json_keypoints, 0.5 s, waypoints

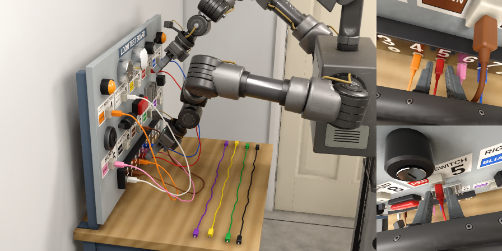R 661 -133 354, 67 11 -73, -3 -98 -17, 24. L 656 27 100, 67 -2 -75, -3 -100 0, 24. Base. Camera 255 1610 890, 16 -91 -39, -99 -17 0
{"right": {"points": [580.0, -145.8, 441.5, 661.5, -111.4, 357.5, 660.3, -154.5, 350.0]}, "left": {"points": [576.5, 29.2, 189.3, 655.8, 4.8, 99.9, 657.1, 48.5, 99.8]}, "base": [0.0, 0.0, 0.000]}

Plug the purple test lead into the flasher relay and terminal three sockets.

{"right": {"points": [439.6, -161.1, 480.4, 510.4, -125.4, 387.7, 508.5, -168.5, 380.0]}, "left": {"points": [446.7, 33.4, 294.1, 526.0, 9.0, 204.7, 527.3, 52.8, 204.6]}, "base": [0.1, 0.0, 0.000]}
